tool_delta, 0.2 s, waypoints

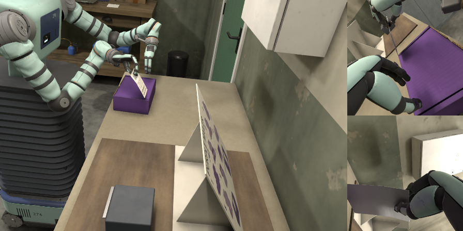R -113 476 1070, 46 56 -69, 74 -67 -6, 0, tips 13 35 104, 19 42 105, 4 43 105. L -71 528 1250, 0 100 -6, -6 6 100, 35, tips 13 -15 105, 17 -63 105, 4 -64 106. Base. Camera 657, 5 53 85, 99 -10 0

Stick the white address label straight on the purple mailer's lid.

R549486455496500503500t503519492i498489495m500494497 L500501500t500500499i500500500m500500500 B500500500
